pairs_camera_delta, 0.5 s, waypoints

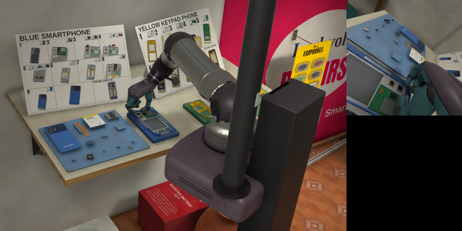R -137 -9 1941, -17 87 46, -84 12 -54, 12, tips 17 28 105, 17 67 108, 7 43 74, -10 41 65, -21 39 59. Base. Camera 1042, 7 -85 -53

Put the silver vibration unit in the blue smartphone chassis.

position x=+1 y=-23 z=-16 rotation rx=-0.4 ry=-0.2 rz=+0.1 grip=+2 thumb thumb_x=-1 thumb_y=-2 thumb_z=+2 index index_x=+0 index_y=+0 index_z=+0 middle middle_x=+0 middle_y=+0 middle_z=+0 ring ring_x=+0 ring_y=+0 ring_z=+0 little little_x=+0 little_y=+0 little_z=+0 | base forward=+0 left=+0 turn_left=+0.0
